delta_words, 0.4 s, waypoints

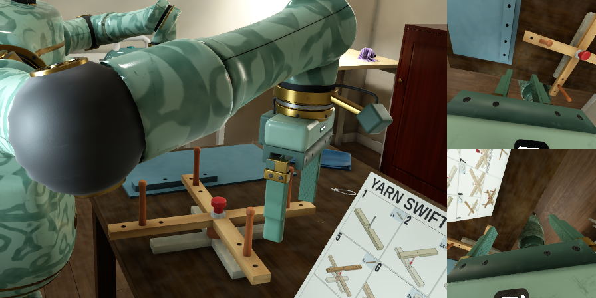R 97 267 541, 0 100 -1, -45 -1 -89, 110. L -132 325 1192, 1 100 1, 40 0 -92, 38. Base. Camera 585, 2 34 94, 100 -5 0

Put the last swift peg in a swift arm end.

done
